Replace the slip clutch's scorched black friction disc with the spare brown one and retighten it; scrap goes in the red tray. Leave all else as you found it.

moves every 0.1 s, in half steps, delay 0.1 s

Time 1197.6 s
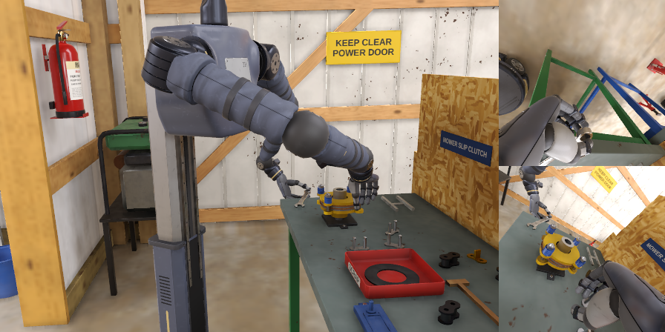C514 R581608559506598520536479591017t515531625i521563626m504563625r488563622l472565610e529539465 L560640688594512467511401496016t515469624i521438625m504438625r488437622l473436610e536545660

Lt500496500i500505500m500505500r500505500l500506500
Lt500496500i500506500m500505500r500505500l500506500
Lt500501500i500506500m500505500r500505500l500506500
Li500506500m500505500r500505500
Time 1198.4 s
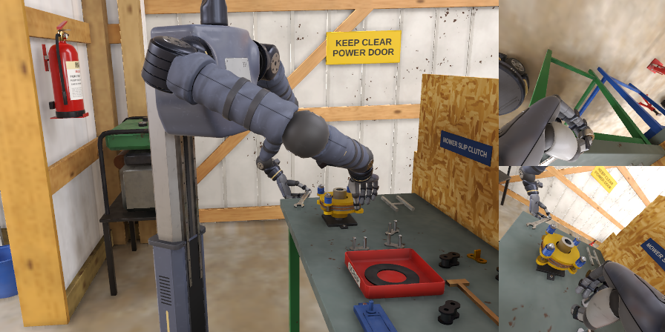C514 R581608559506598520536479591017t515531625i521563626m504563625r488563622l472565610e529539465 L560640688594512467511401496002t516464624i521448625m504445625r487449622l472449609e536545660

Lt500492498i499507498m500505498r501505498
Lt500490497l500501500
Lt500489496i500508497m501505497
Lt500487496m501505498r501505497l500501500
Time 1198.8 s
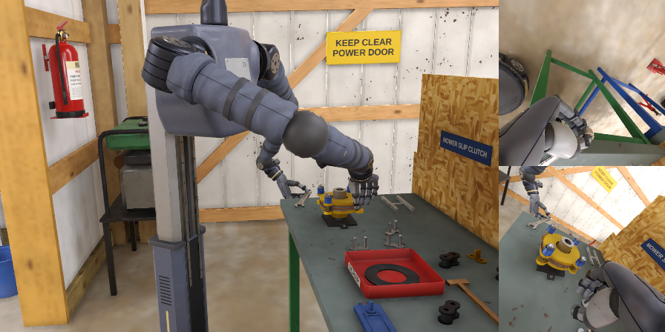C514 R581608559506598520536479591017t515531625i521563626m504563625r488563622l472565610e529539465 L560640688594512467511401496000t516462624i520449625m504446625r487449623l472450610e536545660

Ll500495500
hold
Lr501505498l500495500
Ll500494500
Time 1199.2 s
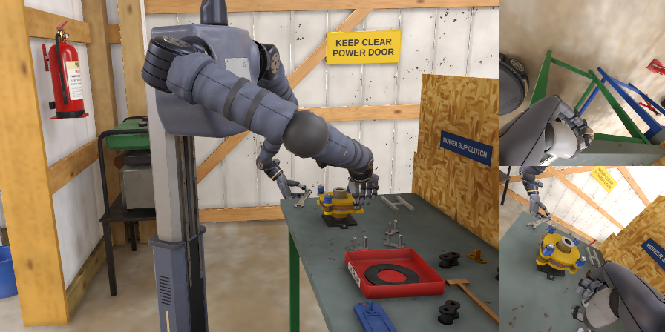C514 R581608559506598520536479591017t515531625i521563626m504563625r488563622l472565610e529539465 L560640688594512467511401496000t516462624i521449625m504446625r487449622l472447609e536545660

Ll500493500
Ll500492500
Ll500491501
hold
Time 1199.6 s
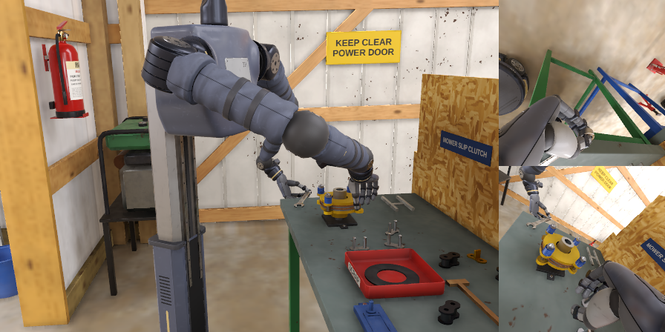C514 R581608559506598520536479591017t515531625i521563626m504563625r488563622l472565610e529539465 L560640688594512467511401496000t516462624i521449625m504446625r488449622l472439609e536545660

hold
hold
L502480498
L505456495
